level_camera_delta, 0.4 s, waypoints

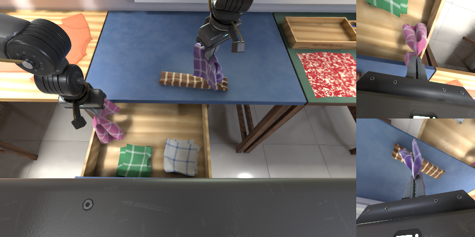R 102 399 445, -7 98 19, -82 5 -58, 3. L -278 511 304, -7 98 19, -100 -7 0, 2. Base. Head 0 62. Camera 1357, 0 88 47, 100 0 0

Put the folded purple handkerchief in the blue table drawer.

R479530406500553500503 L500500500500500500501 E499500
